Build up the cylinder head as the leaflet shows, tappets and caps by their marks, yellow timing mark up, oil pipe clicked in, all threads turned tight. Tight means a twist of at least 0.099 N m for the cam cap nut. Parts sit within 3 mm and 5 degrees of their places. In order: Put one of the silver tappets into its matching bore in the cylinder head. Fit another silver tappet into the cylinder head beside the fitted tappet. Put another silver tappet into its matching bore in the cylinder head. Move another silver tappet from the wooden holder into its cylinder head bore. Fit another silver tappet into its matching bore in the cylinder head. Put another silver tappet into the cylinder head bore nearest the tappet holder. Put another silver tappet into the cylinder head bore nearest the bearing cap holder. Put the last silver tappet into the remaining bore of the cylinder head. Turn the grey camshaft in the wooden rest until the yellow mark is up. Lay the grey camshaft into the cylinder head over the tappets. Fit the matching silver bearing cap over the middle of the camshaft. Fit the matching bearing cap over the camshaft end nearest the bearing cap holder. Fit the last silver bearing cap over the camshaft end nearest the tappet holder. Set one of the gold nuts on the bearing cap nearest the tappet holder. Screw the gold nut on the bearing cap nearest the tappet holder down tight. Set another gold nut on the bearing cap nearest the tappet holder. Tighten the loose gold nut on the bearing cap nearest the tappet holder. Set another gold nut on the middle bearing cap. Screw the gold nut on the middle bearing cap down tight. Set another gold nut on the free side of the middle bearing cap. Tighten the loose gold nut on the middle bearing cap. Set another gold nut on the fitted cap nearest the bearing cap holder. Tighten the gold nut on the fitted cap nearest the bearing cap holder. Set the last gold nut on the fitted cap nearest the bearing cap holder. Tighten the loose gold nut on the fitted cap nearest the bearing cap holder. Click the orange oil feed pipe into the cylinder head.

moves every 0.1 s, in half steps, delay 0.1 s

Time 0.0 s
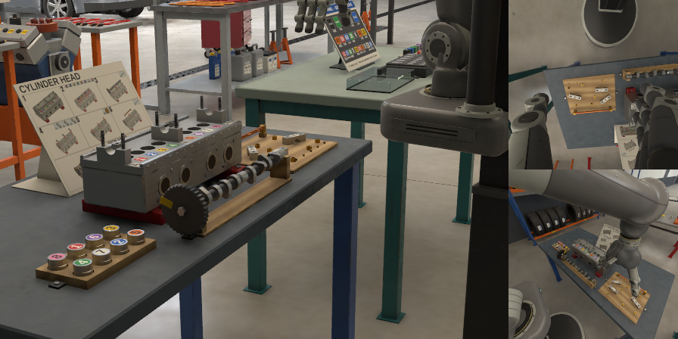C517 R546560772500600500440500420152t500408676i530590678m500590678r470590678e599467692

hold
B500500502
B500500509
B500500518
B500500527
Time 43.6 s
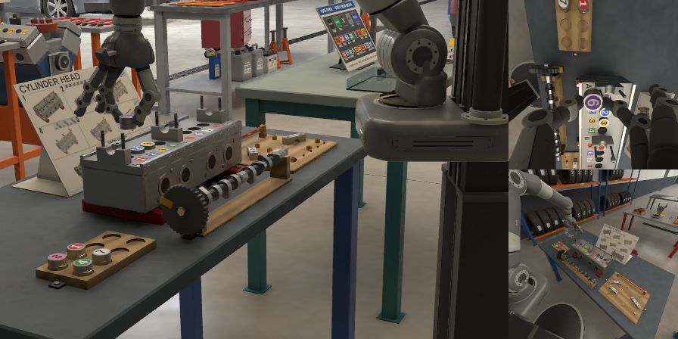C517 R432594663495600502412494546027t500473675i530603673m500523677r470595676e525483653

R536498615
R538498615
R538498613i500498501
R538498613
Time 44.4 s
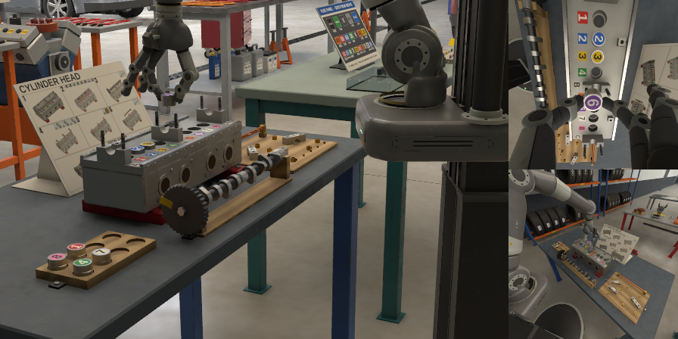C517 R448594713495600502411495546027t500473675i530600674m500523677r470595676e529481670

R526570577
R520564559
R511550531
R503530510
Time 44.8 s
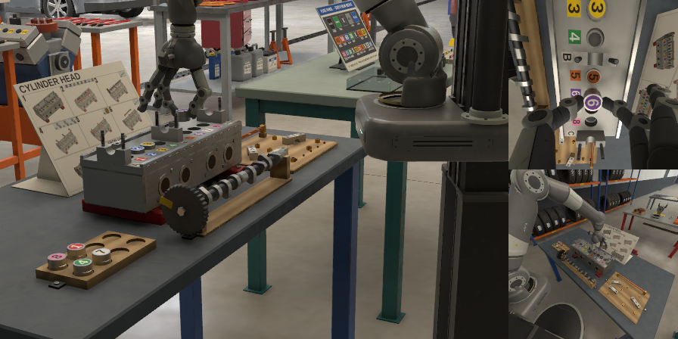C517 R454609731496600502411496546027t500473675i530600674m500523677r470595676e524486679

R502512502
hold
hold
hold
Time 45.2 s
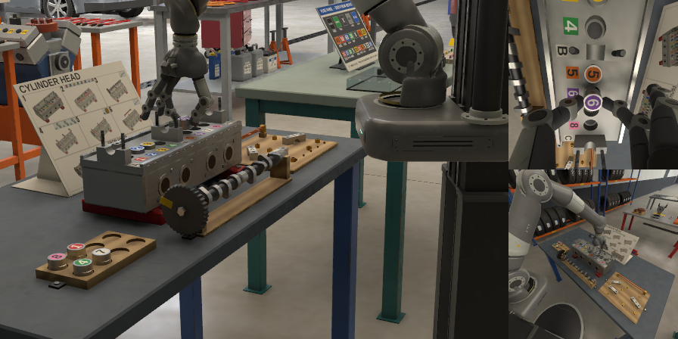C517 R455613732496600503411495546027t500473675i530600674m500523677r470595676e522488681

hold
R500504500500500504500
R502510500497500506500
R502512500e496502500
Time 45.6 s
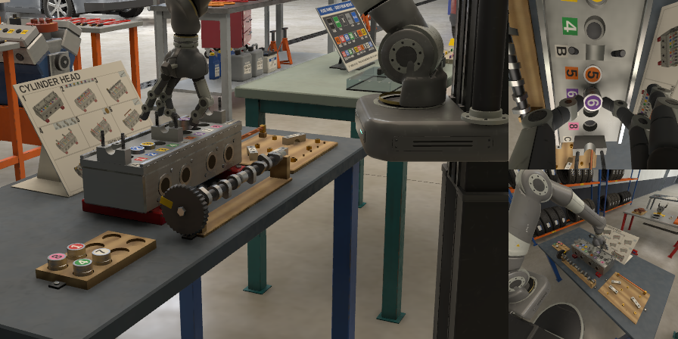C517 R455613732494600502412494546027t500473675i530600674m500523677r470595676e523487681

R500512500
R498512498
R500510500
R500506500
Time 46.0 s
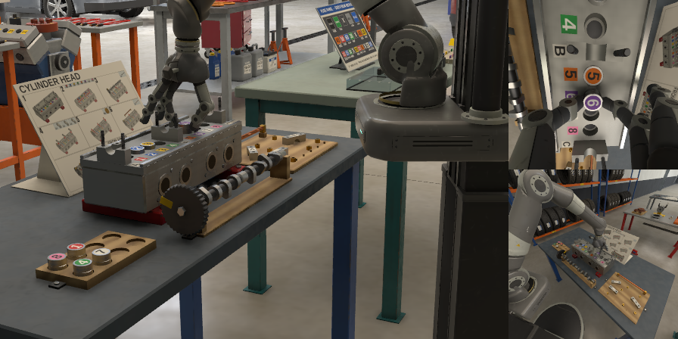C517 R455616732493600502412493546027t500473675i530600674m500523677r470595676e521488681

hold
hold
hold
Rt500517494m500473489
Rt500501500m500499500
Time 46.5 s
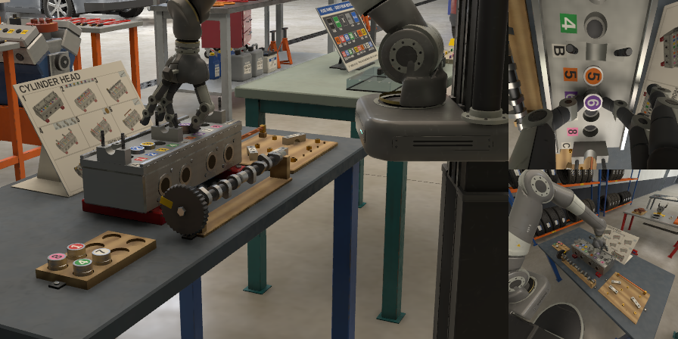C517 R455617732493600502412493546027t500473675i530600674m500523677r470595676e521489681

Rt500498500m500501500
Rt500497500m500502500
R500500500t500496500m500502500
Rt500494500i500507496m500506500r500508496
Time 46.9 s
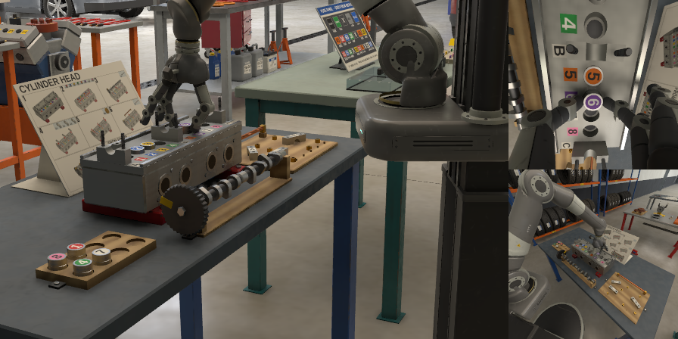C517 R455617732493600502412493546032t500471675i530600674m500526678r470595676e521489681

Rt500492501i500514491m500507500r500516491
Rt500492501i500515490m500505500r500517490
Rt500493501i500514490r500516490
Ri500512490r500513491
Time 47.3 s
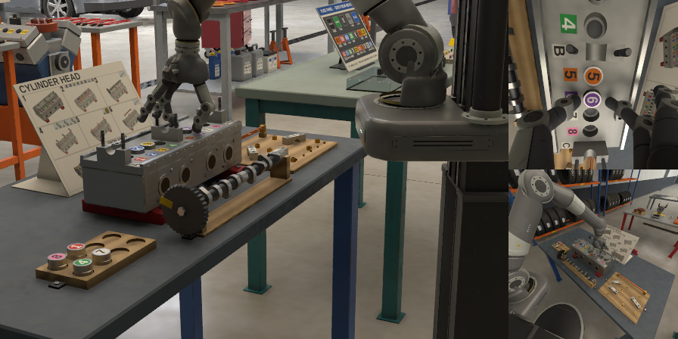C517 R455616732493600502412493546044t500465675i530611668m500532678r470608669e521489681

Rt500495501i500509493r500510492
Ri500506495r500508494
R500500500r500505496
Rt500498500
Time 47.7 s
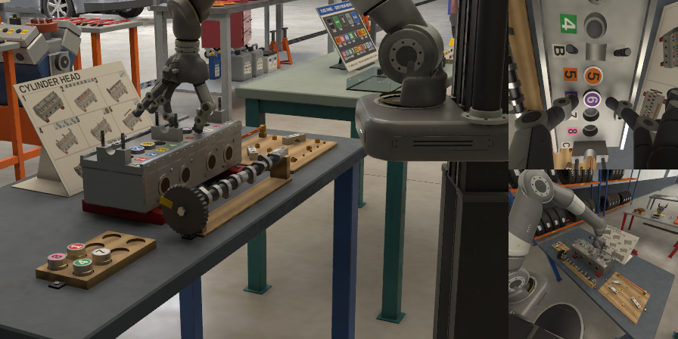C517 R455616732493600502412493546048t500461676i530624658m500533678r470622659e521489681

R500486496t500499500i500502498
R501462492
R495442471500504500500t500504500
R485436438500508500500t500505500
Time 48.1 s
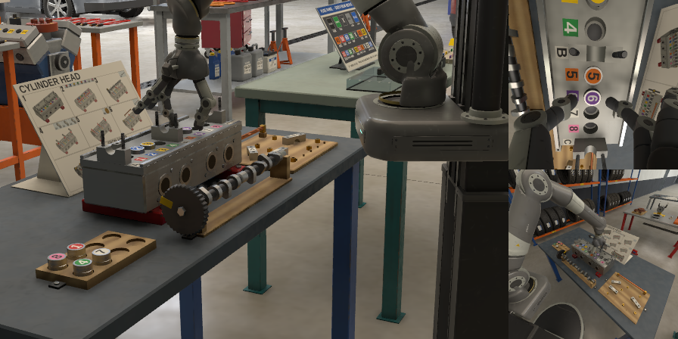C517 R455612731493600502412493546050t500460676i530622659m500533678r470624657e523487680

R478440409500510500500
R476450395500510498500
R474466386500512498500
R473486382500512498500
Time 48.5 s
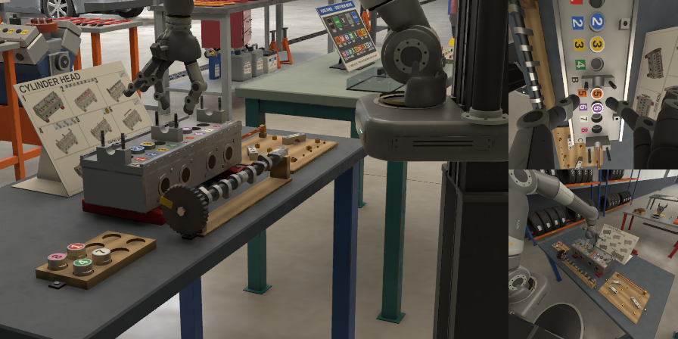C517 R450599713493600502415493553045t500464676i530622659m500533678r470624657e529481669

R471496380500512498500
R471500378500514500500
R473500378500514500500
R473500380498514500500
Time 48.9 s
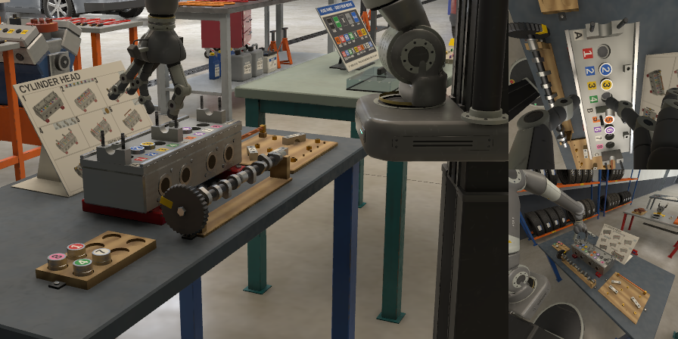C517 R444597686494600504421493561045t500464676i530622659m500533678r470624657e530479658

R471500380498512500500
R471500378498512500500
R473500378500514500500
R473502378500514500500
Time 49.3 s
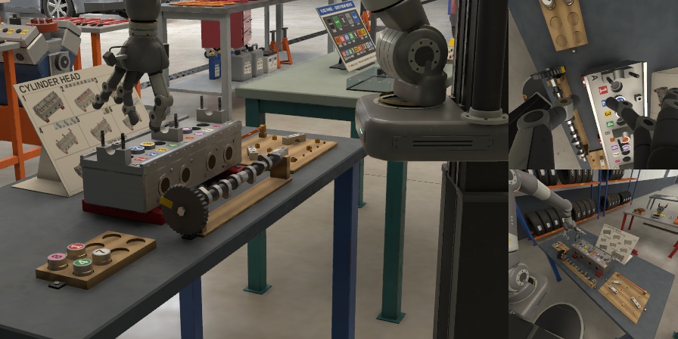C517 R438597659495600504428494569045t500464676i530622659m500533678r470624657e528481648

R474520386498512500500
R477552399498510500500
R478574407500510500500
R479584413500510500500
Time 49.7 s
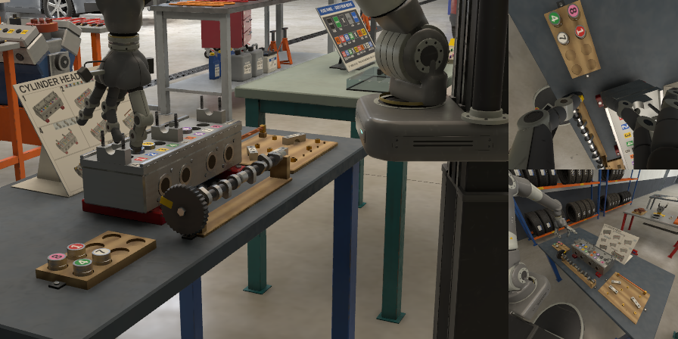C517 R433603634496600504435494576045t500464676i530622659m500533678r470624657e522487637

R481588415498508500500
R479588417498508502500
R481584417498510502500
R483580422500508502500
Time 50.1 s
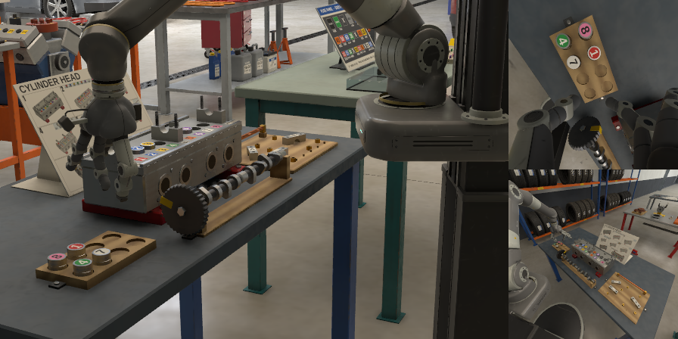C517 R428622614497600505441495581045t500464676i530622659m500533678r470624657e512500626

R485566436500506502500
R489548454498506502500
R493526475
R497508492
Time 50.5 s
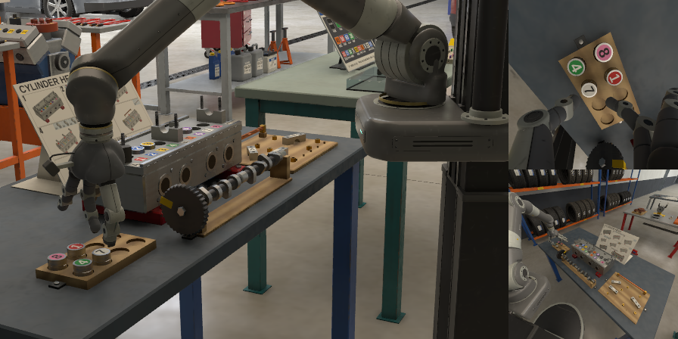C517 R425637599498600505446495584045t500464676i530622659m500533678r470624657e506513617

R500500500
hold
hold
hold
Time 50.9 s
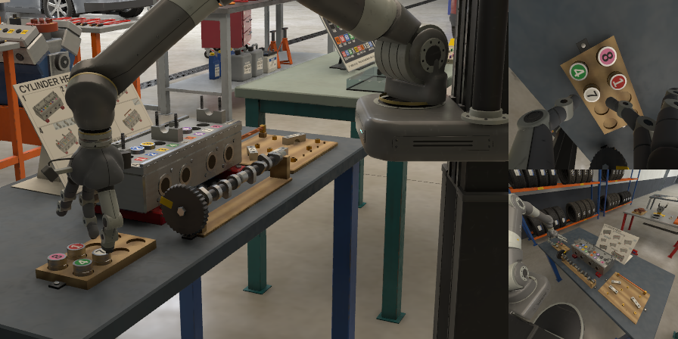C517 R425638598497600504446495584045t500464676i530622659m500533678r470624657e506514616

hold
R500516502
R500532502
R500536502
R500530502
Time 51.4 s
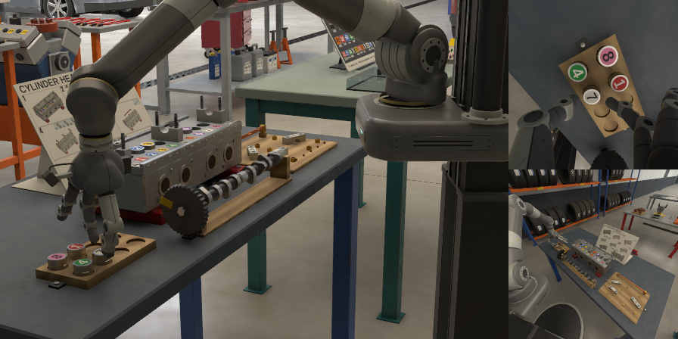C517 R424641598497600504446495584045t500464676i530622659m500533678r470624657e505516616

R500516500
R500506500
R500500500
hold
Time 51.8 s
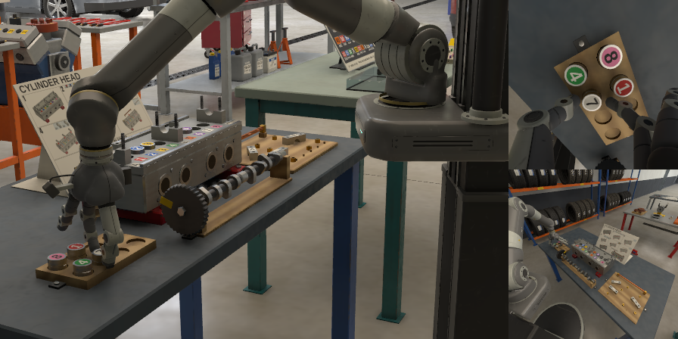C517 R424646598497600504446495584045t500464676i530622659m500533678r470624657e504518615

Rt500505500i500502498m500496500
Rt500511500m500495500
Rt500506500m500495500
Rt500506500m500495500
Rt500501500m500495500
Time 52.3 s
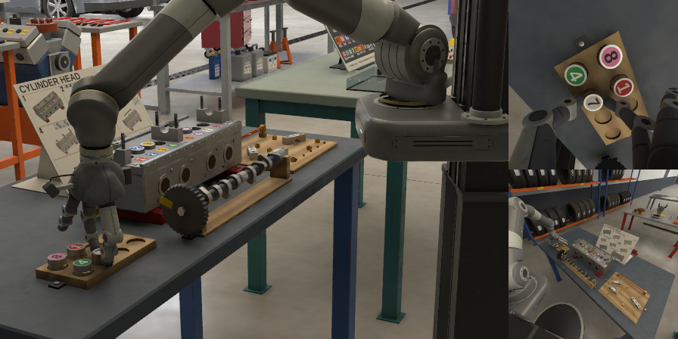C517 R424646598497600504446495584034t500471676i530622660m500528678r470624657e504518615

Rm500498500
Rt500515495i500501499m500479493r500497503
Rt500528488i500498502m500461481r500493506
R500496502t500535483i500494505m500452473r500493506
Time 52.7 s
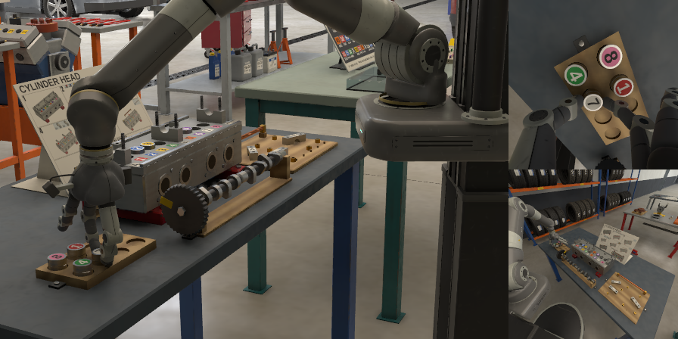C517 R424646598497600504446495584028t500473676i530620661m500525678r470622659e504518615

R500474504t500531485i500492506m500456476r500492506
R503448510t500531487i500491506m500456477r500492506
R510426535t500530487i500493505m500456477r500492506
R515414562i500492505r500492505
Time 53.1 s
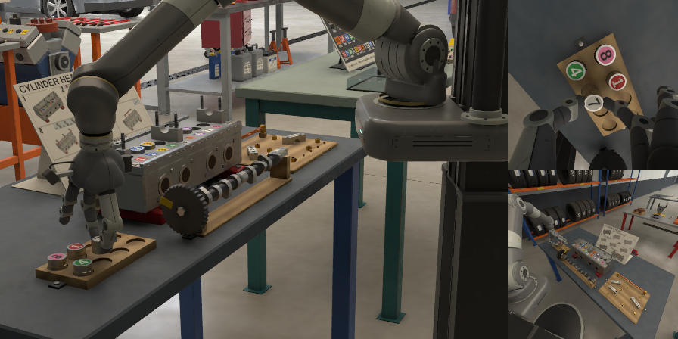C517 R425636602497600504446495584027t500474675i530611668m500525678r470612667e507511618

R518408576i500492505r500492505
R521406581
R521406583i500495503r500493504
R521408585i500496502r500494503
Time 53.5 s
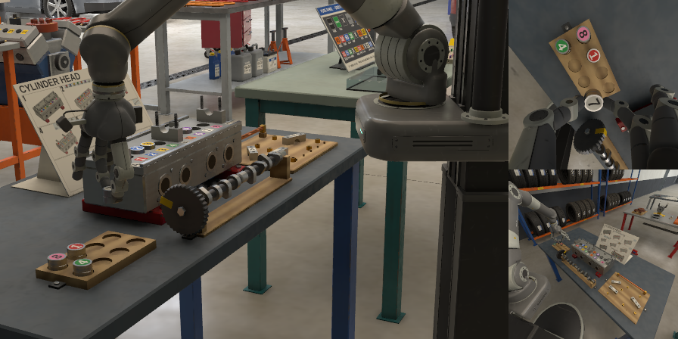C517 R429617617496600504446495584027t500474675i530604672m500525678r470605671e514499626

R521410587
R522416589i500497501r500496502
R525440601i500497501r500496502
R527470616
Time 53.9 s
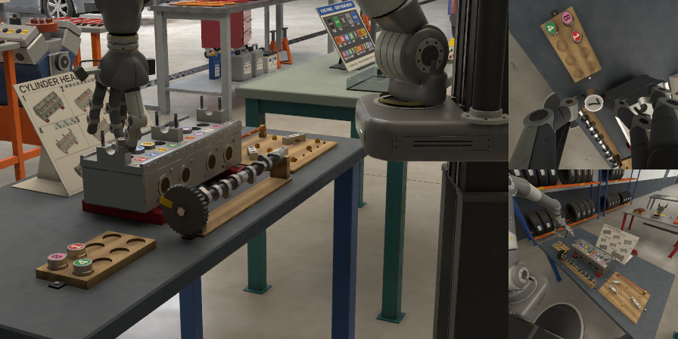C517 R434599637496600504446495584027t500474675i530599674m500525678r470599674e524486637

R529486622i500496502r500497501
R529490622
R531492620
R531492622
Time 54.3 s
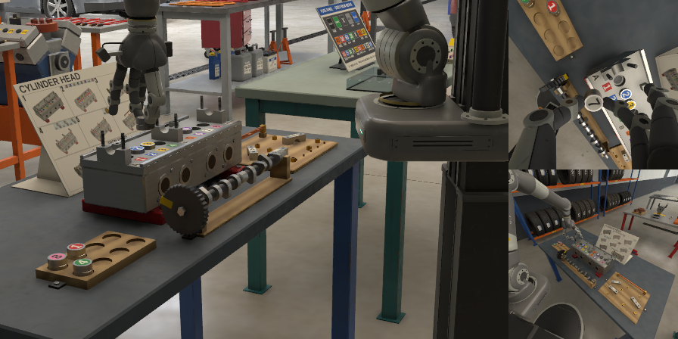C517 R440595664497600504446495584027t500474675i530595676m500525678r470595676e529481647

R529492622
R529490620
R531492622
R531494622
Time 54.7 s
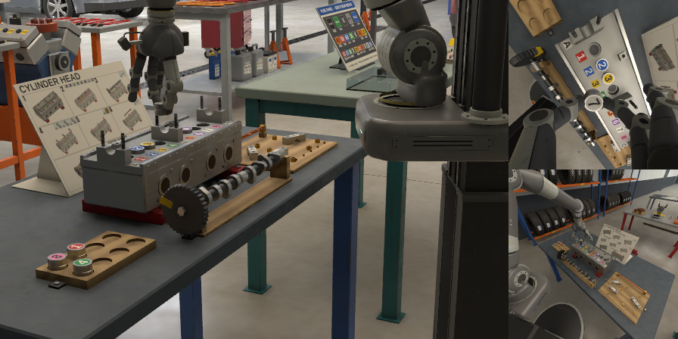C517 R447594691497600504446495584027t500474675i530595677m500525678r470595676e531479657

R529502620
R527516616
R528536612
R526552608
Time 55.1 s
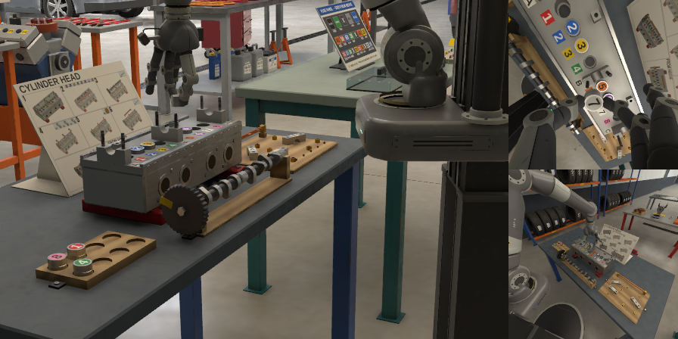C517 R454597721497600504446495584027t500474675i530595677m500525678r470595676e528481669

R525560601
R522556589502500500500
R516548558
R507540527
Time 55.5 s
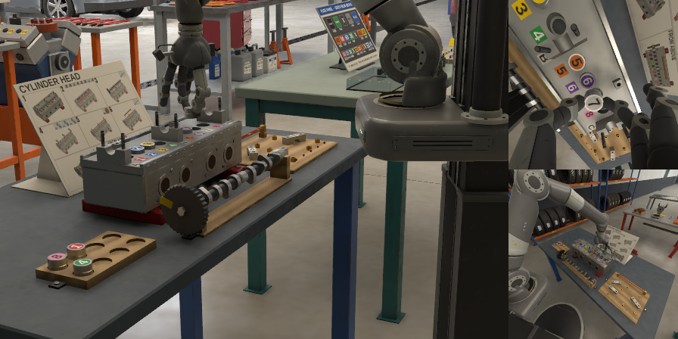C517 R459608739498600504446496584027t500474675i530595677m500525678r470595676e522487678

R501522508
hold
hold
hold
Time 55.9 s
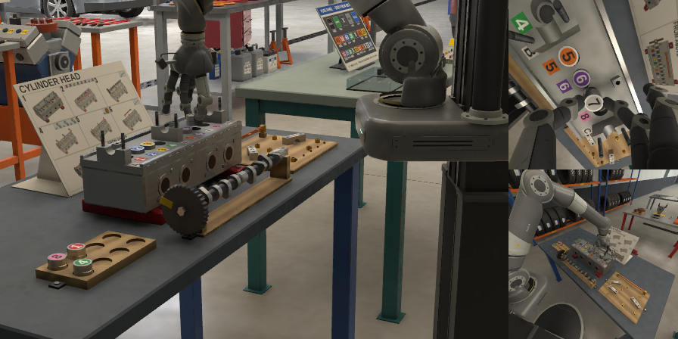C517 R459613741497600504446495584027t500474675i530595677m500525678r470595676e520489681

hold
R502506496502500502500
R503510494504500504500
R502510496
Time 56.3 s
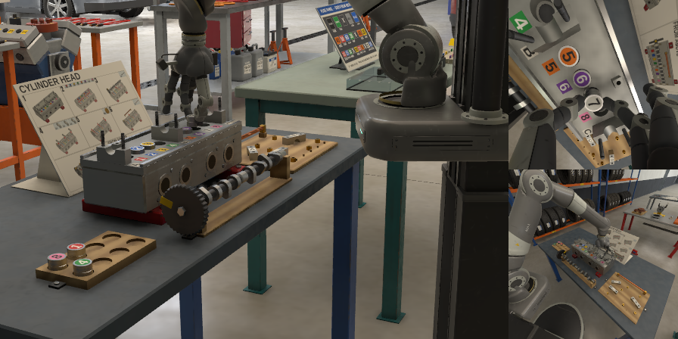C517 R460614741496600506446493584027t500474675i530595677m500525678r470595676e520489680

R500510498
R500512500
R500512500
hold
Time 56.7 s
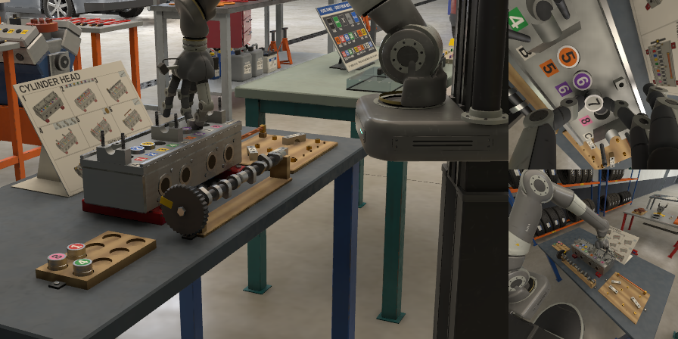C517 R460616741495600506446493584027t500474675i530595677m500525678r470595676e520489680

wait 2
Rt500515495m500476491
Rt500499500m500499500
Rt500498500m500501500
R500500500t500497500m500502500
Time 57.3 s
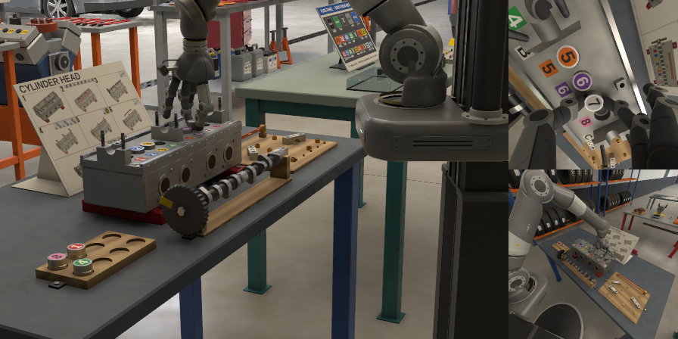C517 R460617741495600506446493584029t500474675i530595677m500526678r470595676e520489680

Rt500497500m500502500
Rt500493500i500509496m500505499r500508496
Rt500492501i500517491m500505500r500518490
Rt500491501i500517490r500520488
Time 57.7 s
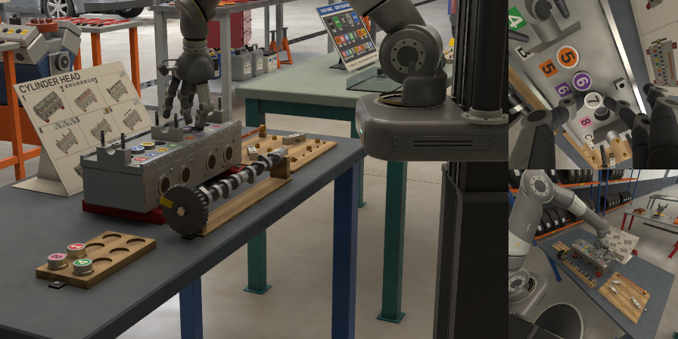C517 R460616741495600506446493584036t500470675i530596676m500529678r470597675e520489680

Rt500493501i500513491r500518488
Rt500494501i500511492r500513490
Ri500512490r500509493
hold
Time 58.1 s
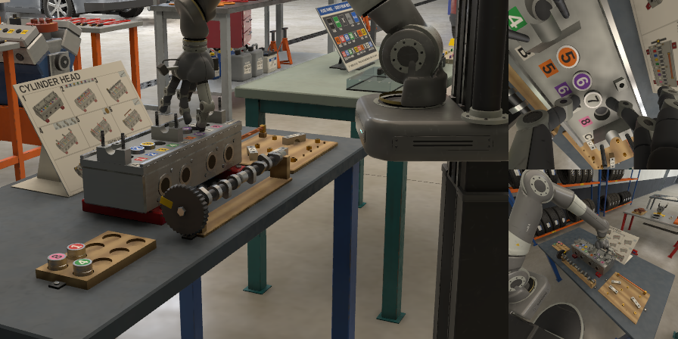C517 R460616741495600506446493584046t500464676i530615665m500533678r470619662e520489680

R500500500i500505496r500503498
hold
R500486496
R499462492t500499500i500504496r500501499
